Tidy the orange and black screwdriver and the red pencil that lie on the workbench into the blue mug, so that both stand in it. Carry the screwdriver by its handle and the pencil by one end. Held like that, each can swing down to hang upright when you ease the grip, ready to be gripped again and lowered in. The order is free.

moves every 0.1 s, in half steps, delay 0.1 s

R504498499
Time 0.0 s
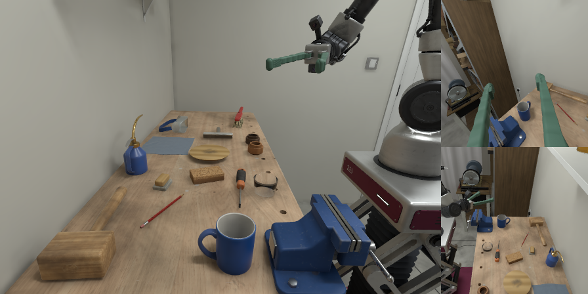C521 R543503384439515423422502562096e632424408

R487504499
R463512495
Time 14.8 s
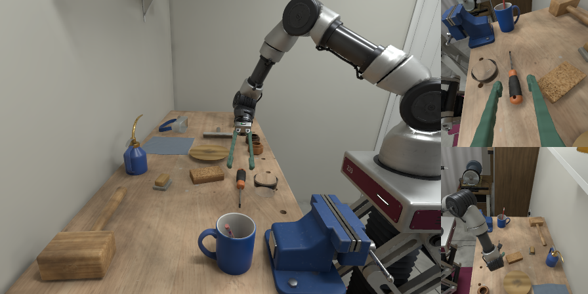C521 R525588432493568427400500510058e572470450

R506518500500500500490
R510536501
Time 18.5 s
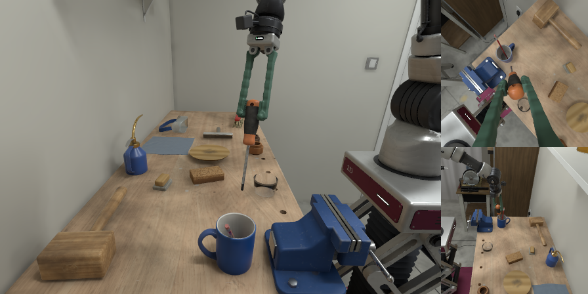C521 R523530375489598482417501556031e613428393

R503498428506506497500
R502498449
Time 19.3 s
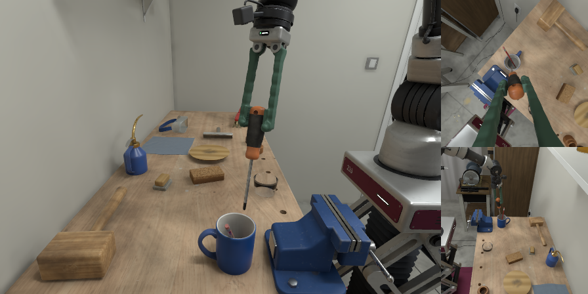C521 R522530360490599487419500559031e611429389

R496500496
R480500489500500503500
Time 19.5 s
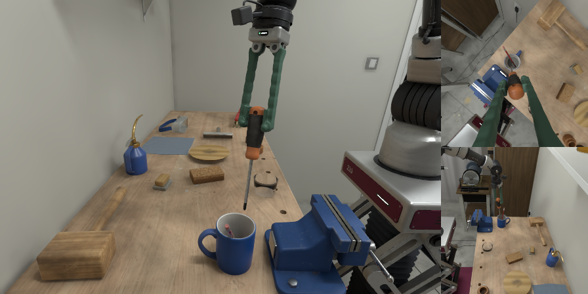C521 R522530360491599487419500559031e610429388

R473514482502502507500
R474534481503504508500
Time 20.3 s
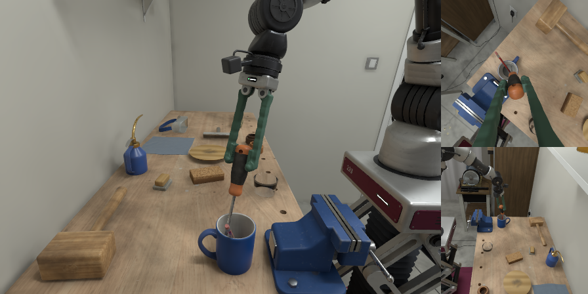C521 R516552357481597484421495561031e600433386

R510540504492500506500
R507528501
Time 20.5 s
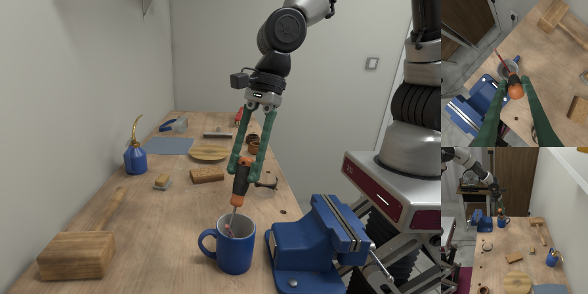C521 R517558358478595480421495561031e598434387

R506516500499500501500
hold
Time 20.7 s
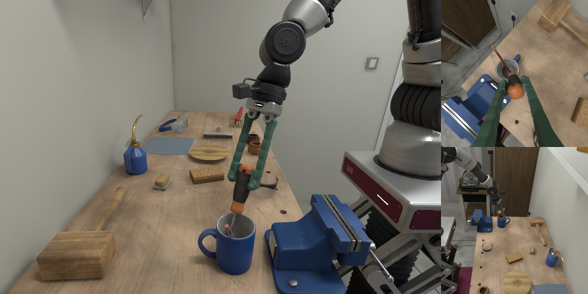C521 R518561358477595479421495561031e597435388

hold
hold
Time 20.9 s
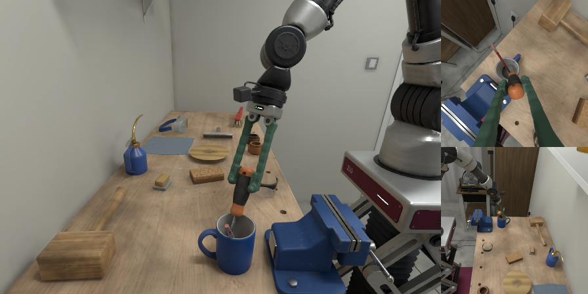C521 R518561358477595479421494561031e597435388

hold
R503498500500500500531
hold
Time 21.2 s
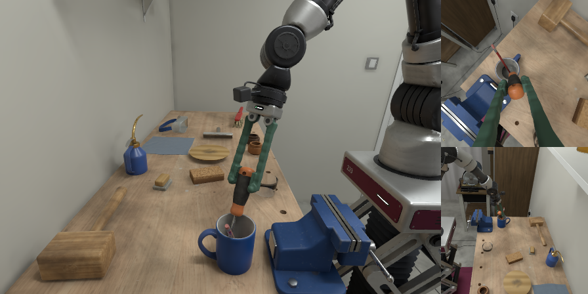C521 R518561358477595479421494561031e597435388

hold
hold
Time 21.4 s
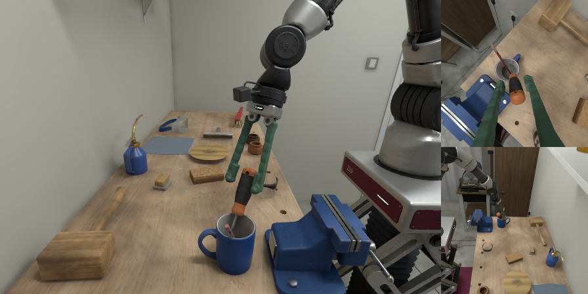C521 R518561358477595479421495561062e597435388

R503486500
R504462501499500501500
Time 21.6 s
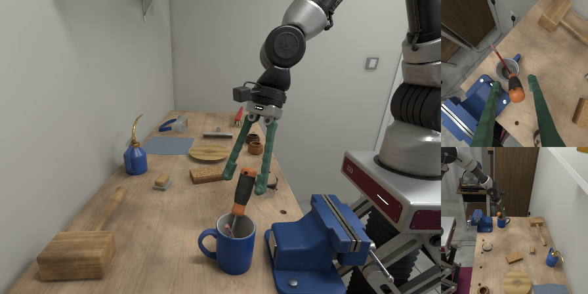C521 R518561358477595479421495561062e598434388

R503442503493500507500
R497430500485500519500
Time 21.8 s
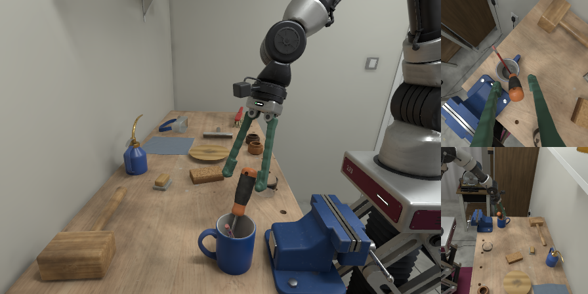C521 R518556358476595478421494561062e602432390

R493430496479500524506
R487438493478500529500
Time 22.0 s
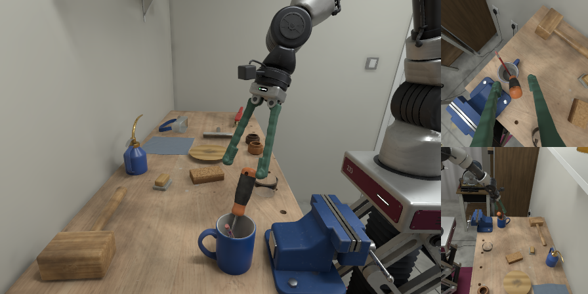C521 R517548358468591472422492562062e608429395

R484442490478500529515
R483442492479500524500
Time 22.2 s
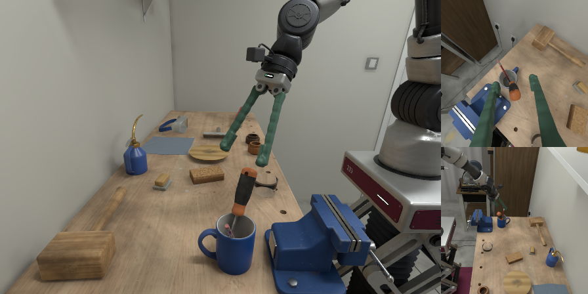C521 R515542357459584465423488562073e611428400

R481444493483500520510
R480452492488500513500
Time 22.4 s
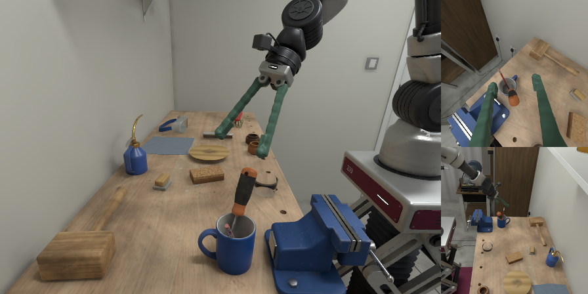C521 R513536356452578460424486563085e614427404

R486466492493500507500
R497484494496500504500
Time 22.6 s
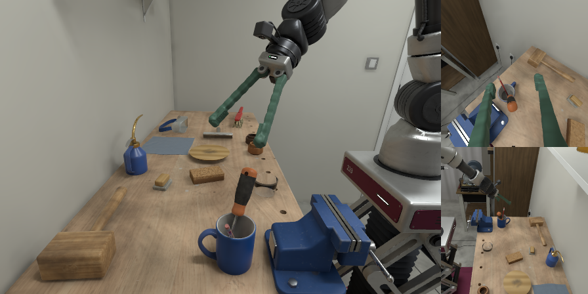C521 R510531355449574457425485564090e615427404

hold
hold
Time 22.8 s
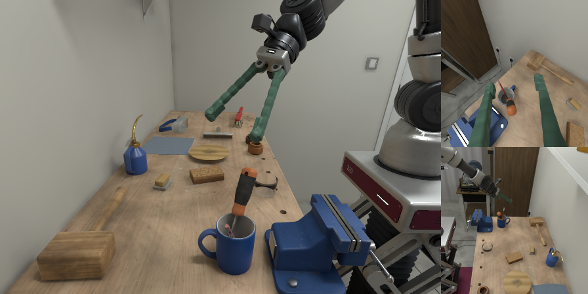C521 R510530354448573457425484564090e615427404

hold
hold
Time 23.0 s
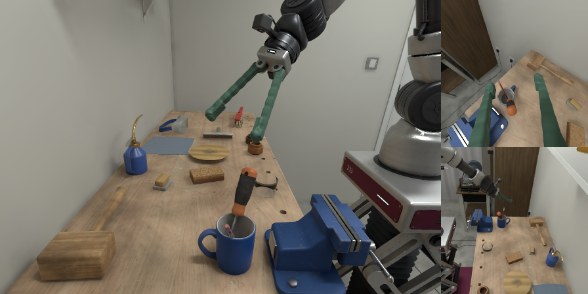C521 R510530354448573456425485564090e615427404

hold
R504502501
R504502501
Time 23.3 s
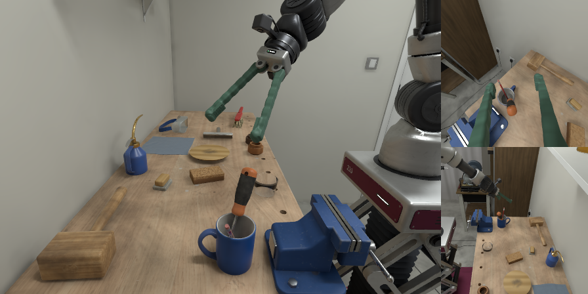C521 R510530355448573456425485564090e615427404

hold
hold
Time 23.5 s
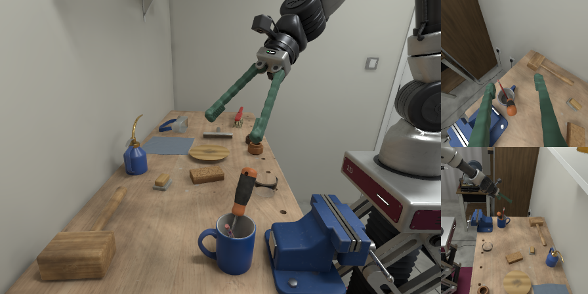C521 R509530355448573456425485564090e615427404

hold
hold
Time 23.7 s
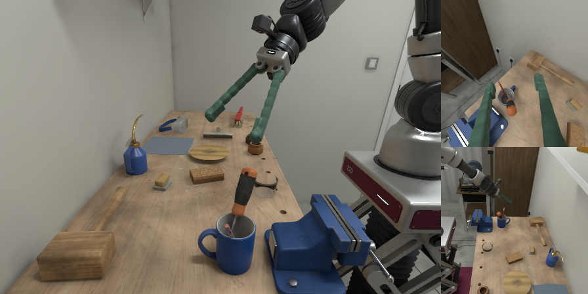C521 R509530355448573456425485564090e615427404

hold
hold
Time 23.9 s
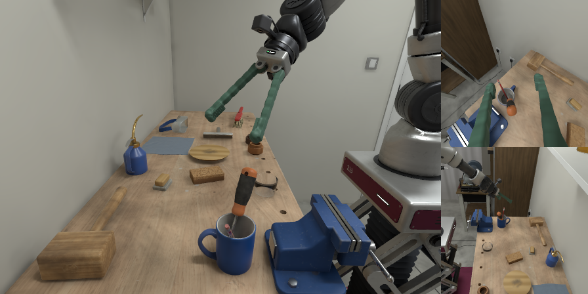C521 R509530355448573456425485564090e615427404

hold
hold
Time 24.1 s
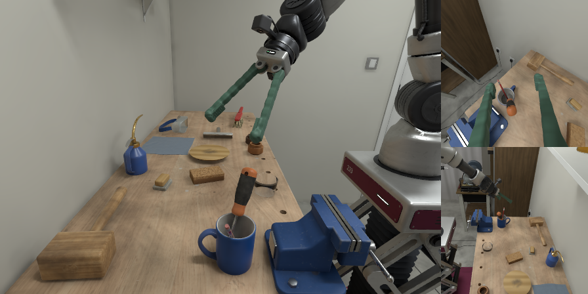C521 R509530355448573456425485564090e615427404

hold
hold
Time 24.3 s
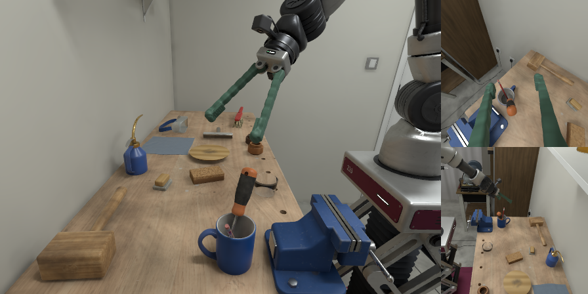C521 R509530355448573456425485564090e615427404

done
